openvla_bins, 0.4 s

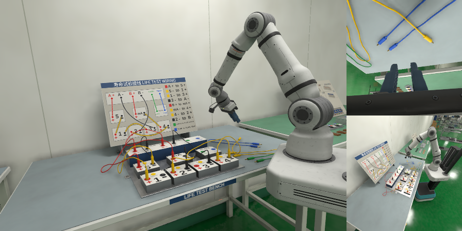R 364 25 1170, 60 75 29, -27 -15 95, 23. Base. Camera 421, -7 -98 -19

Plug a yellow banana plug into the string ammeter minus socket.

150 132 166 141 56 84 52 128 128 128
